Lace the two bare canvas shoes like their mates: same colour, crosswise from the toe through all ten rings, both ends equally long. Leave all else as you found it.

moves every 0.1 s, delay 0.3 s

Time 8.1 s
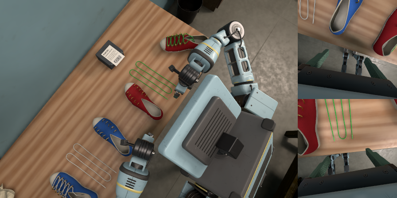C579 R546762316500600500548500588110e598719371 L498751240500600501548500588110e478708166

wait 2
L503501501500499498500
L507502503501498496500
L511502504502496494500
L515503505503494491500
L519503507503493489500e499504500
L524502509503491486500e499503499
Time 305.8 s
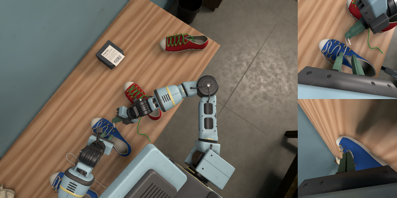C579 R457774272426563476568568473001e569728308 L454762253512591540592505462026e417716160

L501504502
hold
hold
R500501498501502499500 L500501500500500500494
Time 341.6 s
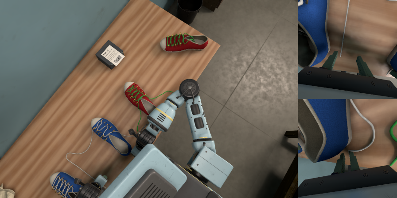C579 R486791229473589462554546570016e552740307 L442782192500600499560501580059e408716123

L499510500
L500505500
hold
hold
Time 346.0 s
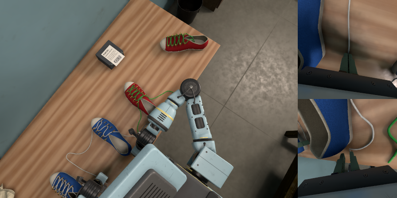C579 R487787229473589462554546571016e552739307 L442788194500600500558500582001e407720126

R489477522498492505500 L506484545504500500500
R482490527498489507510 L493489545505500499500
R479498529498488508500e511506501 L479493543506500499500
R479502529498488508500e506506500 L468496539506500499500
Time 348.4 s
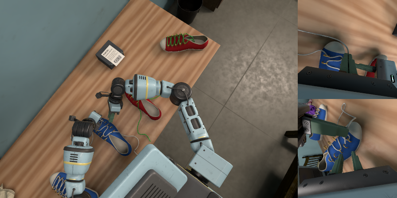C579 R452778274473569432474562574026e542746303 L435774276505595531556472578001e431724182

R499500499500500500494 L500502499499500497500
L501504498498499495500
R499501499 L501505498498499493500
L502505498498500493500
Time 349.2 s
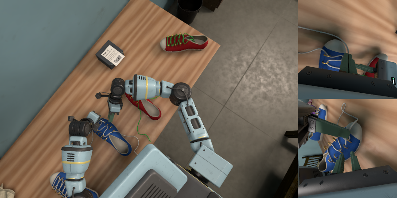C579 R451778274473569432474562574020e542746303 L436776275514595528552469579001e432727183

L502501497497488503500
R500501499500499500500 L502500497497485504500
R500501499 L503500496497484504500
R500501499 L503501496497484504500e503490502
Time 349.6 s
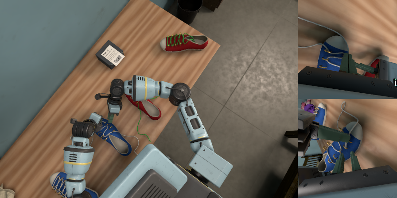C579 R451779273474569433474562574020e541746303 L438778273511596527544471585001e430727181

R500501499 L502501497497486503500e504491502
L502501498497489502500
R499501500 L502500498498493502500
L501500499499496501500
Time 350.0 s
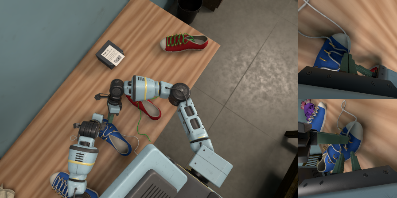C579 R451779273475569432473562574020e540746303 L439778272499597523524478595001e431724182

L500500499
hold
hold
hold
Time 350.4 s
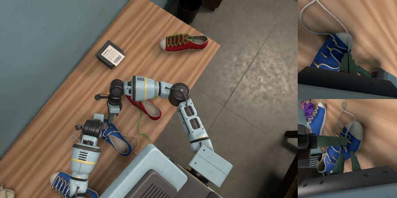C579 R451779273475569432473562574020e540747303 L439778271495598521515480597001e433722183

hold
R499502497501499498489
R498504495501499496500
R498505495500499497500
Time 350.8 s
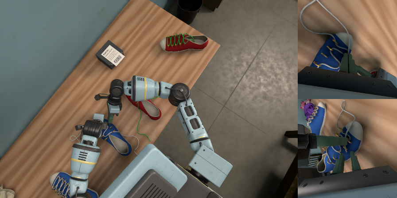C579 R451779273475569432473562574020e540747303 L439778271495598521515480597001e433722183

R498508495500500498500
R498505496500500499500
R499503496
hold
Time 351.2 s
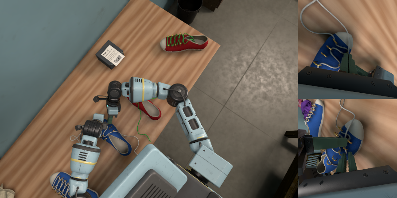C579 R450781271479571433474562574008e538747302 L439778271495598521515480597001e433722183

hold
R500500500500500500492
hold
hold
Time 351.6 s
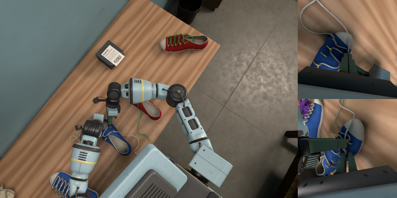C579 R449782270479571433475563574008e537747301 L439778271495598521515480597001e433722183

hold
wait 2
L500500500500500500510
L500500500500500500507
hold
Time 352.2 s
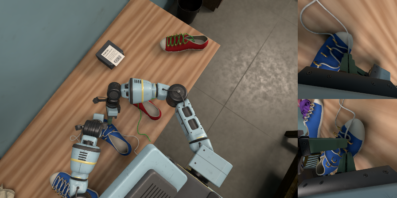C579 R449782270479571433475563574003e537747302 L439778271495598521515480597001e433722183

hold
R501500500500499499500 L500498500
R503500500500497497500 L500493499
R506501500499495495500 L502488497501499500500
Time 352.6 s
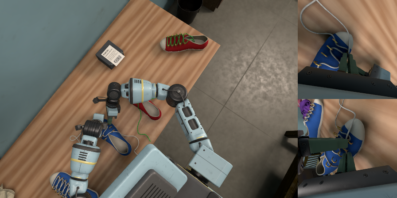C579 R449782270479571433475563574003e537747302 L439778271495598521515480597006e433722183

R509501500499492493500 L504484496502499499500
R513498500498492491500 L509482497504498497512
R515494501497496490500 L515482497506497494500
R517491502495501489500 L519485497509496492500e487495485
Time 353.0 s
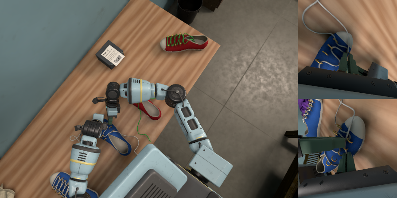C579 R450782270483571432475564573003e535747301 L440776271495598521515480597006e432720182

R518489500493506489500 L522490497510495491500e485498483
R519489498492509490500 L523496497510495491500e486502483
R520491495491510489500 L522503497510495491500
R518491495492509490500 L519505498509496492500
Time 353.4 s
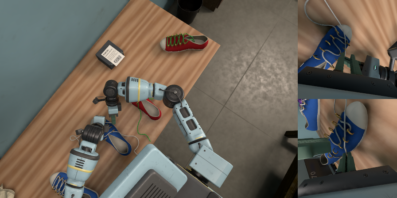C579 R456781270498570428478570568003e533745300 L445768269500596528510472596018e428718177

R515493495494507492500e518499505 L515508499507497494500
R511495497495505494500e513497504 L510509500504498496500
R507497498496503496500 L505509502
R504499499498502498500 L501506503
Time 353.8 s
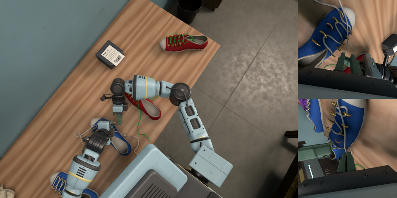C579 R466776268499560420502580560003e542746303 L455768268510589544496456590018e422720171

hold
L500500500501500500500
L500500500
hold
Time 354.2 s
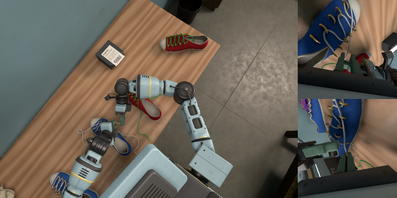C579 R469774267498555417511583555003e546745305 L458771268513587548493453588018e422723170

L501501501500501500496
L501503502500503501500
L501506503500505502500
L500508504500506503500
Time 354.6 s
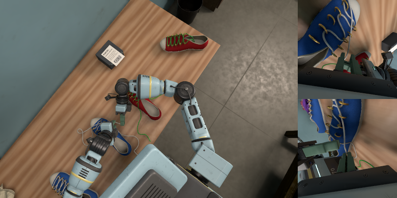C579 R469774267498555417511583555003e547746305 L458771268513586549493452587018e421723170

L500507504500506502500
L501505502500504502500
L500503501500502501500
hold
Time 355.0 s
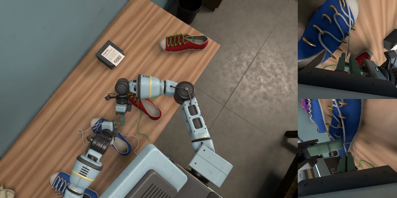C579 R469774267498555417511583555003e547746305 L458774270513587548500452588014e422725171

hold
hold
L500500500500500500486
hold
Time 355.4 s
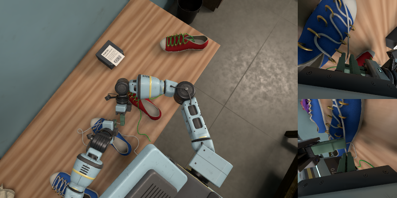C579 R469774267498555417511583555003e547746305 L458775270514587547505452588014e423726172

hold
hold
hold
hold
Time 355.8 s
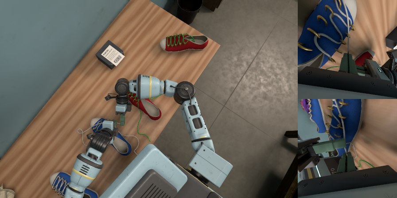C579 R469774267498555417511583555003e547746305 L458775270514587547505452588001e423726172

R500500500500500500510
R500500500500500500507
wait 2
R500497504
R500493510
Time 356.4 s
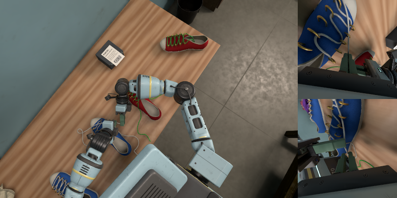C579 R469774267498555417511583555009e547746305 L458775270514587547505452588001e423726172

R497492513502498503503 L498497500
R492495511504496508500 L494493498501499498500
R488499507506495512500 L487489496502497496500
R485502504507494514500 L479486493503494494500
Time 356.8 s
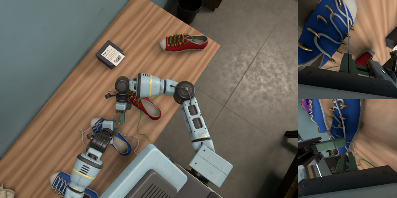C579 R469773270497556417510583555009e546745305 L458775270514587547505452588001e423726172

R484502503508493515500 L476487491504493492500e486500477
R484503503508493516500 L477493491504494493500
R484503503508493516500 L483497494503495495500
R484504503508493516500 L489499496502497496500
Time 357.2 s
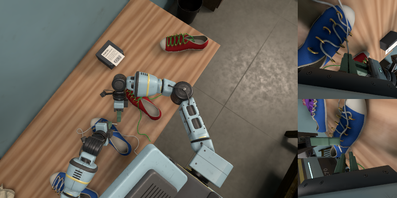C579 R464772273494562422490577563012e543744304 L451770268517584551496449586001e420726167

R484503503508493515500 L494499498
R484503502508493515500e495497499
R484503502508493516500 L500500500500499500500
R484503503508493516500 L500500500
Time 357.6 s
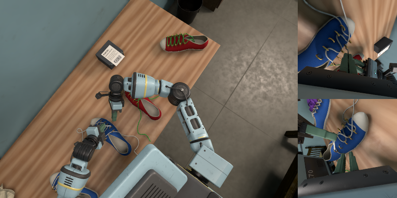C579 R457774275486569429465564569012e540744303 L445768265520580556486446583001e415727160

R484503503507493515500 L500500500500500500500
R484503502507493515500
R485503502507494514500
R488502502506495512500
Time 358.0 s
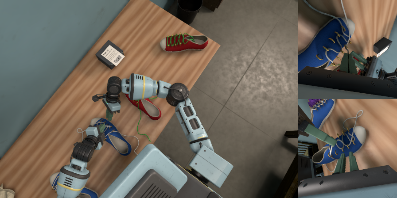C579 R450775276478572434446547570012e538744302 L445768265520580556486446583001e415728159

R491501502505496510500
R494501501503497507500
R497501500502499503500
R499501500
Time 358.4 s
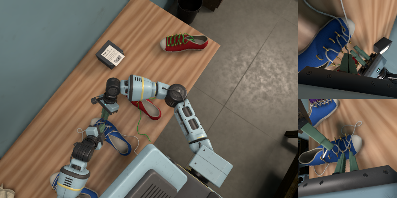C579 R443776277468573439430525567012e536746301 L445768265520580556486446583001e415728159

R500500500500500500500
hold
hold
R497502498500499500500
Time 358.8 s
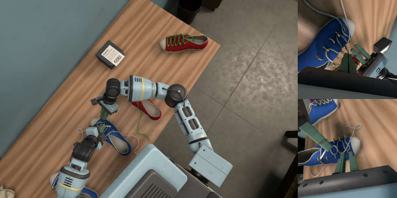C579 R442776277466573441428520566012e536747301 L445768265520580556486446583001e415728159

R495505496
R495507495
R496507494
R497506495
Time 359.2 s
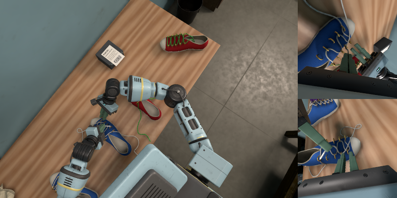C579 R441777276467573440427520565012e535747301 L445768265520580556486446583001e415728159

R497505496
hold
hold
R500500500500500500488
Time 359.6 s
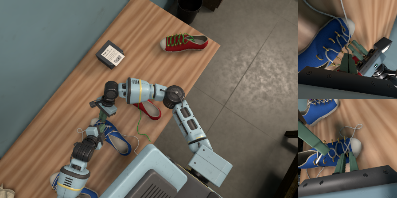C579 R439780274467573440427520565012e534748300 L445768265520580556486446583001e415728159

hold
hold
hold
L499500499
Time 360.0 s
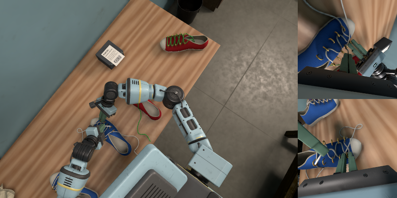C579 R439780274467573440427520565008e533749300 L445768265520580556486446583001e415728159

L494501494501499499500
L489502487501497497500
L480503477502495495500
L473505469503494493500e485510457
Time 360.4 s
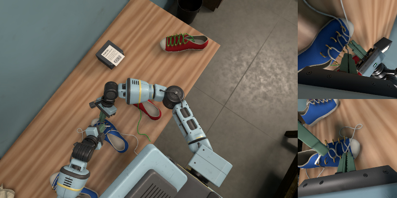C579 R439780274466573440427520565003e533749300 L444768265520580556486446583001e415728159

L470507464503494493500e487511454
L472510465503495494500e490512455
Re500496501 L480516475502496496500
L489522486501497497500
